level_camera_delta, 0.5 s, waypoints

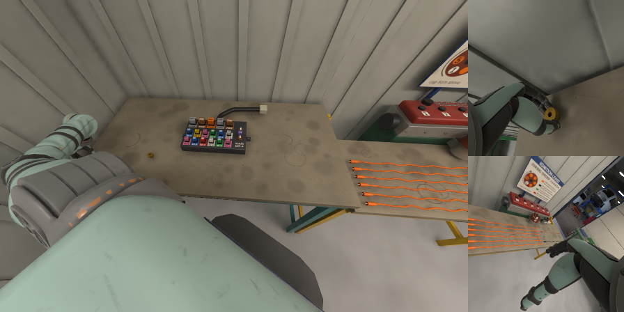R 588 200 -57, 0 100 0, 87 0 50, 81, tips 13 -10 103, 18 89 104, 3 90 105. L -659 576 386, 0 100 0, 90 0 43, 22, tips 13 -20 105, 18 -55 105, 3 -53 106. Base. Camera 599, -1 83 56, 100 2 0

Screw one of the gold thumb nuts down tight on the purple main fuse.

R500500500500500500500 L515449503500510500483t501487497i500508499m500502499 B500500500
